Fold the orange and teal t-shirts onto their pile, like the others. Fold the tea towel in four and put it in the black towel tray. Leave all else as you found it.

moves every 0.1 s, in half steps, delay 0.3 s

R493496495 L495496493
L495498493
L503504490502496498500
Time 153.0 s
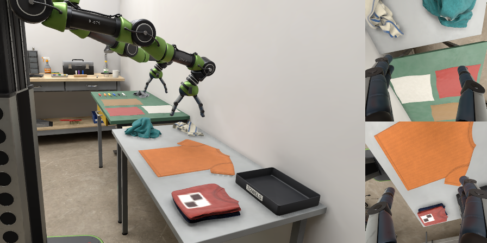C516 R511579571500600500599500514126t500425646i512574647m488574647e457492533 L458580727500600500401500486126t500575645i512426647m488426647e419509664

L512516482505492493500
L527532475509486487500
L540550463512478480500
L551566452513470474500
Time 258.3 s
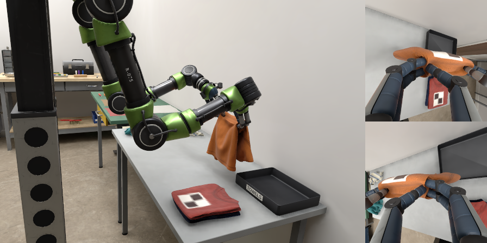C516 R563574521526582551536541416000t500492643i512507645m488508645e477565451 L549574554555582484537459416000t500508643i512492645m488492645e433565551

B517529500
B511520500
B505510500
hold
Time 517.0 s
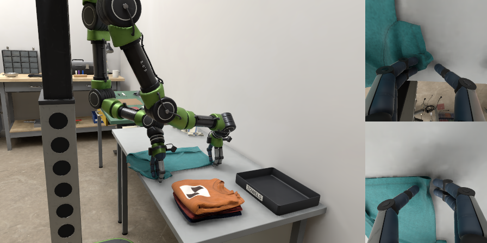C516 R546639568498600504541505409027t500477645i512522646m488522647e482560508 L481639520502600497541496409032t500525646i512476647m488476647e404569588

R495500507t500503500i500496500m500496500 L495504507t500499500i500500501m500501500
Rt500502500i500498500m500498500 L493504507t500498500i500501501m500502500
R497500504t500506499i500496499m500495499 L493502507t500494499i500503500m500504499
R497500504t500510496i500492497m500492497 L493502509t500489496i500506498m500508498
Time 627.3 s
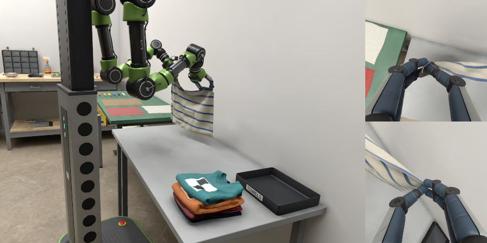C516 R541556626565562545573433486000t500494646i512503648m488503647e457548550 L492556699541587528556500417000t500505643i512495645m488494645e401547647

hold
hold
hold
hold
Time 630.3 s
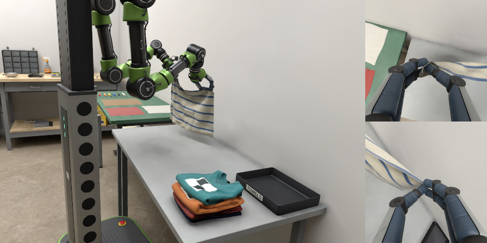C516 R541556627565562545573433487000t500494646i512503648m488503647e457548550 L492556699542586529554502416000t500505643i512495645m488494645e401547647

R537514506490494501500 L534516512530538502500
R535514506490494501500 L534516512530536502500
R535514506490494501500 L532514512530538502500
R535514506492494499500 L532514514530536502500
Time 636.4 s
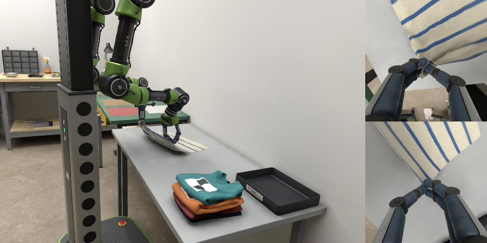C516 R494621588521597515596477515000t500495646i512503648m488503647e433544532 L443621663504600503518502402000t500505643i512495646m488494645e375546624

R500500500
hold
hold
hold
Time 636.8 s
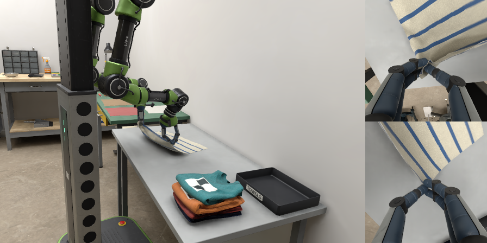C516 R493621587520597514596478515000t500495646i512503648m488503647e432544531 L442621663502600502518502402000t500505643i512495646m488494645e374545624

R500500502
L500500500500500498500
hold
R498500500
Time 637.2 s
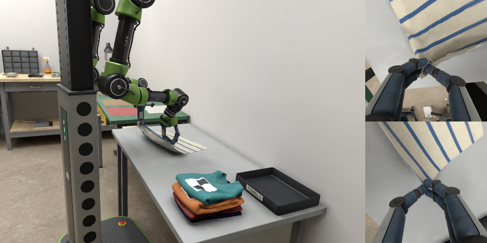C516 R494621587520597514596478515000t500495646i512503648m488503647e432544531 L442621663502600502518502402000t500505643i512495646m488494645e374545624

hold
hold
hold
hold
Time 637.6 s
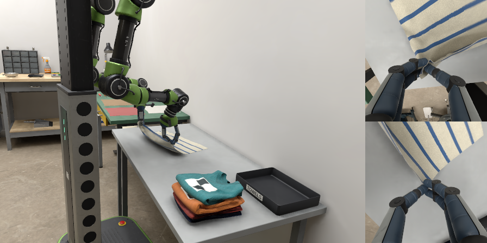C516 R494621587520597514596478515000t500495646i512503648m488503647e433545531 L442621663503600502518502402000t500505643i512495646m488494645e374545624

R522488512502500496500 L511488505502500498500
R545478525505498493500 L524478511505498493500
R565468537507498489500 L536468518507498491500
R574466544507496489500 L541466521507496489500
R577472551505496489500 L546470529505496491500
R578478559505496489500 L551476538505494491500
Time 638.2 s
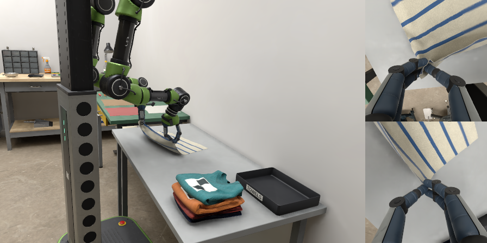C516 R497620590522596515596476515000t500495646i512503648m488503647e434545532 L444620664505600503518503402000t500505643i512495646m488494645e375546624

R576484565505494489500 L554482546503494494500
R577486567503494490500 L554488548503494494500
R574496566 L556498550502492496500
R572506564502494496500 L558508551502492496500
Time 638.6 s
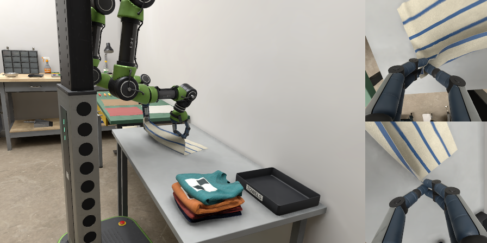C516 R509615598527595519594470516000t500495646i512503648m488503647e441547538 L452615668509599507521505402000t500505643i512495646m488494645e377546626

R572514562500494498500 L559514553500490498500
R570520560500494498500 L558520551500490498500
R563530555498494500500 L554530548498490500500
R554540548496494500500 L549540542498490502500
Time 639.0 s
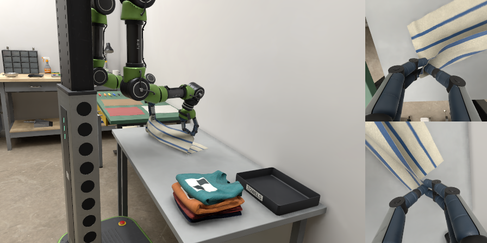C516 R521615608529593520592467519000t500495646i512503648m488503647e452548546 L461615676511599508524505403000t500505643i512495646m488494645e384548632

R547546543494494503500 L545548539496490502500
R543550539494494503500 L543550537497490504500
R538552534495494505500 L536552534495490505500
R534554530495492505500 L532554530495490507500
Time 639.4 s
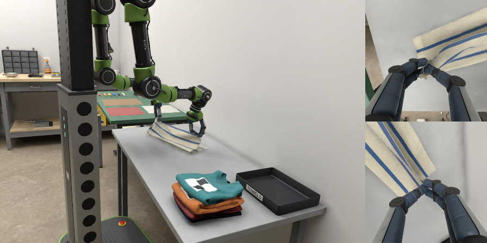C516 R531620617529594520592467522000t500495646i512503648m488503647e463547555 L469620684510599507530504405000t500505643i512495646m488494645e393548640

R529556525495494507500 L527556525495490507500
R527552523495494507500 L525554521495492507500
R518538516495496505500 L518538514497494504500
hold
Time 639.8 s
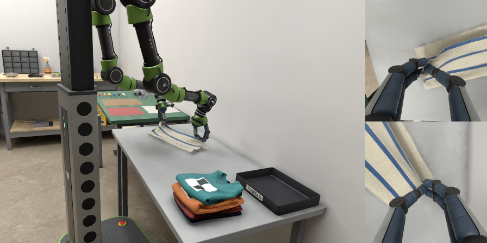C516 R537629622526595518592470526000t500495646i512503648m488503647e474544564 L475629689507600505535502406000t500505643i512495646m488494645e402547648

hold
hold
hold
hold
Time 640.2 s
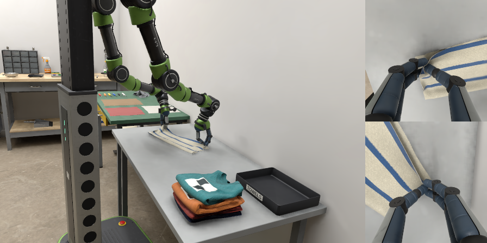C516 R540635625523596516592474529000t500495646i512503648m488503647e482540571 L478635692504600503538501407000t500505643i512495646m488494645e408545654

hold
hold
L500500500
L500500500
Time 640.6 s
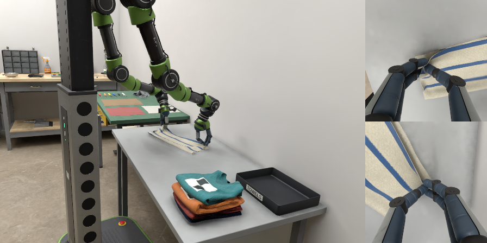C516 R540635625523596516592473529000t500495646i512503648m488503647e482540571 L478635692504600503538501407000t500505643i512495646m488494645e409545654

hold
hold
hold
hold
hold
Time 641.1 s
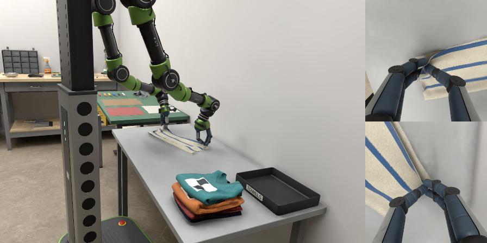C516 R540635625523596516592474529000t500495646i512503648m488503647e482540571 L478635692504600503538501407000t500505643i512495646m488494645e409545654

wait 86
L500500498
R502504502502498498500 L500506500498494502500
R506510503503496496500 L500512500498488502500
R509516505503494492500 L500516502497484504500
R509516507505494491500 L498518502497482504500
R509510507505496491500t500510495i500492495m500493496 L497514504497482504500t500497499i500505498m500503499
R509504505t500504497i500498497m500498498 L495508505497484504500t500504501i500497500m500497500
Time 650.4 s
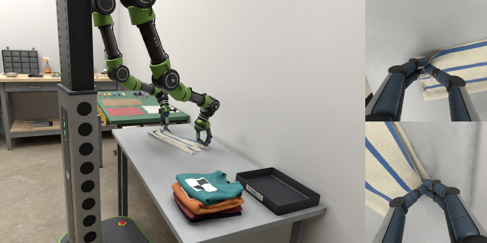C516 R540636625523596516591473530000t500495646i512503648m488503647e483540571 L478636692504600503540501408000t500505643i512495646m488494645e410545655

R508498503t500491499i500510498m500510499 L493504507t500510503i500492501m500492502
R508496503502500496500t500497500i500503499m500503500 L493500511
R508492503t500489500i500511500m500512500 L491498513t500510502i500491501m500492501
R508490501t500495500i500506500m500506500 L490498517t500505500i500495500
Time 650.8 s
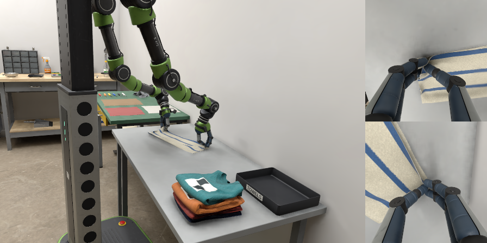C516 R542638626527594519589468531000t500495646i512504647m488504647e483540572 L478638693501600501548500412000t500506643i512494646m488493645e411544656

R506482501502504500500t500491500i500510500m500509500 L486498520500498500500t500505500i500494500m500494500
R504472498502508502500t500496500i500504500m500504500 L485500524500496500500m500496500
R499458492503518508500t500494500i500506500m500506500 L481498526500494500500t500505500i500495500m500495500
R498446484503526512500t500496500 L481498526500494500500
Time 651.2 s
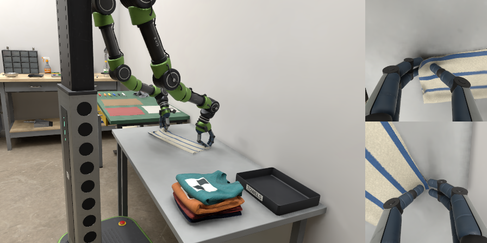C516 R543637627528594520589467531007t500487645i512512646m488512646e483540572 L477638694500600500550500413014t500516646i512485647m488486647e411544657

R496436470504534516500t500495500i500505500m500505500 L481494526500494500500t500505500i500495500m500495500
R495430460504536516500 L483492522500494500500
R496446466502528514500 L486492516
R497468476501518508500 L491494509
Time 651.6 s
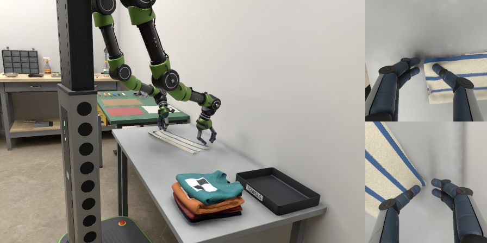C516 R544632626527594519592469524023t500479645i512519646m488519646e482541570 L475639699500600500552500415025t500522645i512480647m488479647e411544658

hold
hold
hold
hold
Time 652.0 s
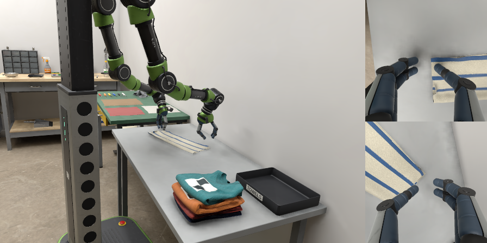C516 R543623621523596516597475509029t500476645i512523646m488522646e479543566 L472638702500600500554500416032t500525646i512476647m488476647e410544659

R498498498
hold
L498498496
hold
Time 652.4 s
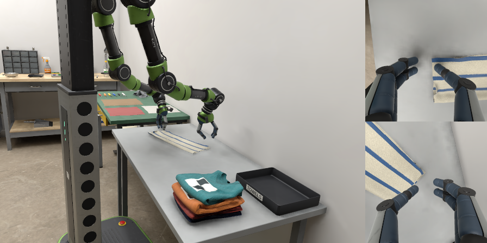C516 R543623621523596516597476507029t500476645i512523646m488523646e479543565 L472638702500600500555500416032t500525646i512476647m488476647e410544659

hold
L498498498
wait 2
R494480466501512506500t500499500i500501500m500501500 L495476493502496500500t500503500i500497500m500497500
R488464433499526512500t500498500i500502500m500502500 L490458485502492500500t500504500i500496500m500496500
R483458405500538516500m500502500 L484448470500490500500t500506500i500494500m500494500
R480464396500544518500 L481452456500488500500
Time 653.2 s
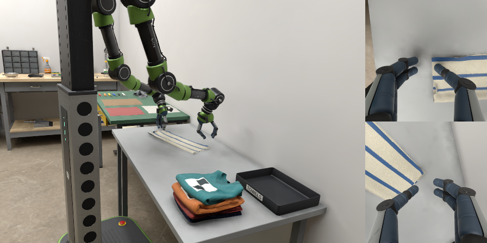C516 R543623621523596516597476507029t500476645i512523646m488523646e479543565 L472638702500600500554500416032t500525646i512476647m488476647e410544659

R481472395502546516500m500501500 L477460444500488500500t500503500
R484478397502546514500 L479464440500488500500
R484480399502548514500 L479466440500490500500
R484482403500544514500 L479468442500490500500
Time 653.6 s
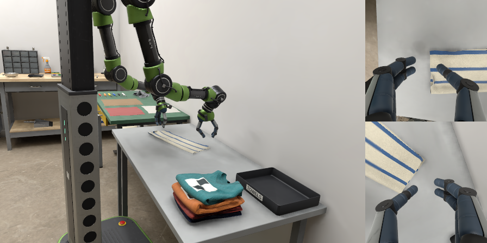C516 R541618610518598512598483492033t500474645i512524646m488524647e474545559 L471631699500600500558500419043t500531646i512471647m488471647e405546653

R488486429499534510500 L483476458
L489486473
R494496483
hold
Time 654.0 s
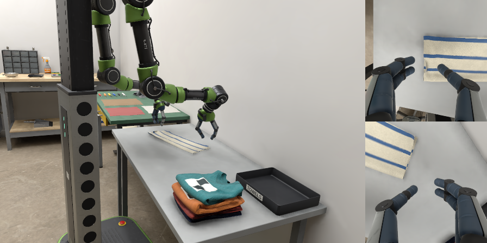C516 R539615594513599510594491467033t500474645i512524646m488525647e468547553 L467626690500600501563500422045t500532646i512469647m488469647e397548644

hold
L498500500
hold
hold
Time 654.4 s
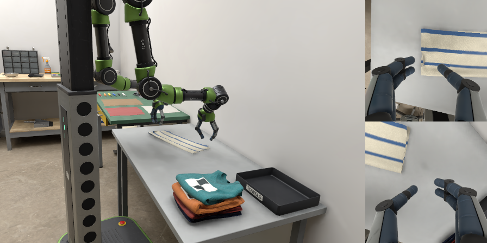C516 R538614589512599508591493460033t500474645i512525646m488525647e466547551 L466624686500600501564500423045t500532646i512469647m488469647e394548641

hold
R498498498 L498500500
hold
L498500500
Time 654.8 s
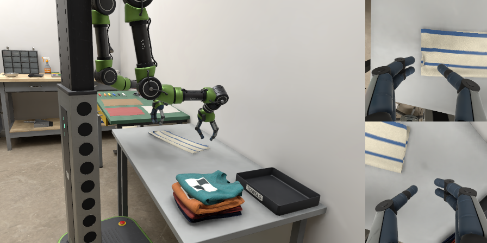C516 R538614589512599508591493460033t500474645i512525646m488525647e466547551 L466624687500600500564500423045t500532646i512469647m488469647e394548641

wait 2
R496502482504514500500t500502500i500499500m500498500 L505518495500498500500t500495500i500505500m500505500
R494506464506526499500t500505499i500496499m500496499 L513538490502496502500
R490508451508538499500t500502500i500499500m500499500 L521554487t500495500i500505500m500505500
R490508447510542499500t500499500 L520558485502496502500t500496499i500503499m500503499
R489508445508544499500 L515548490t500499500i500501500m500501500
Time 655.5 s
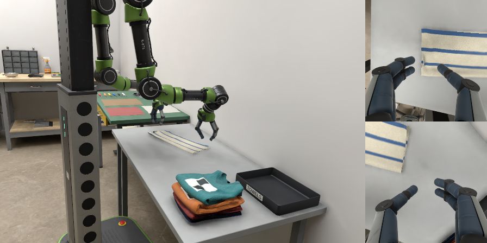C516 R538614588512599508591493459033t500474645i512524646m488525647e465547551 L466625687500600500564500424044t500531646i512470647m488470647e394548642

R491508445508544501500 L507540493t500499500i500501500m500501500
R489508445506542503500m500501500 L504530498
R492508447506542503500i500501500 L500526498
R491506455504536503500 L498520498
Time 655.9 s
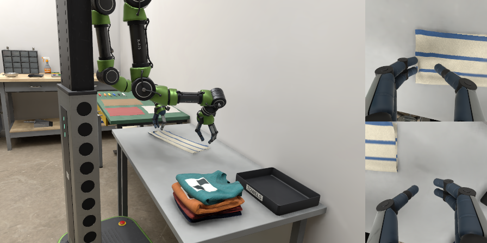C516 R537615581514599510580495441030t500476645i512523646m488523646e459548548 L469634685499600501566502425033t500526645i512475646m488475646e397548644

R494504464504530502500 L498516498
R493502473502526502500 L498510500
R493502477502522502500 L498508500
R496502482502516502500 L498506500
